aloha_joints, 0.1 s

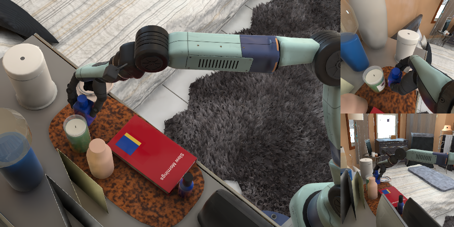R joints -121 -42 -118 66 -33 44 40, 691 -222 76, 29 41 -86, 81 -59 0, 33, tips 15 19 124, 24 67 125, 7 67 125, -10 42 57, -22 41 52. Camera 576 290 931, -9 -49 -87, -100 8 6
[-2.115, -0.733, -2.061, 1.155, -0.579, 0.775, 0.697, 0.34, 0.015, 0.019, 0.124, 0.024, 0.067, 0.125, 0.007, 0.067, 0.125, -0.010, 0.042, 0.057, -0.022, 0.041, 0.052]

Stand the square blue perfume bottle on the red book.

[-2.024, -0.625, -2.009, 1.243, -0.526, 0.788, 0.723, 0.19, 0.017, 0.041, 0.120, 0.023, 0.056, 0.122, 0.006, 0.057, 0.121, -0.011, 0.043, 0.056, -0.022, 0.042, 0.051]
